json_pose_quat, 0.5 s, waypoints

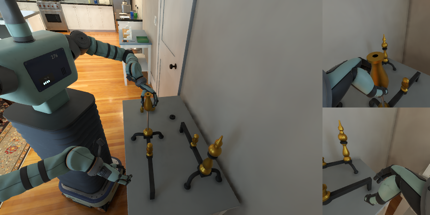R 494 -199 949, 32 55 -77, 86 -50 0, 44, tips 13 11 105, 18 67 106, 3 68 106. L 487 108 1070, 12 -59 -80, -99 -16 -3, 41, tips 12 -11 104, 18 -64 105, 4 -64 106. Base. Camera 678 -449 1552, -17 75 -64, 96 27 6
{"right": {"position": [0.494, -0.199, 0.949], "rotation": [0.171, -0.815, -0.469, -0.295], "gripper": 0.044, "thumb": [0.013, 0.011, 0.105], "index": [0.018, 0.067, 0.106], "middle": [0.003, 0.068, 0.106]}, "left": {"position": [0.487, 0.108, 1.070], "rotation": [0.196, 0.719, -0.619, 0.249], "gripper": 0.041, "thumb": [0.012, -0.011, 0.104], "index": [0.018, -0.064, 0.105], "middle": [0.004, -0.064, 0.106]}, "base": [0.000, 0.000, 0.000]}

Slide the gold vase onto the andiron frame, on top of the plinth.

{"right": {"position": [0.494, -0.199, 0.950]}, "left": {"position": [0.487, 0.109, 1.005], "gripper": 0.026, "thumb": [0.015, -0.043, 0.096], "index": [0.017, -0.045, 0.100], "middle": [0.004, -0.051, 0.102]}}
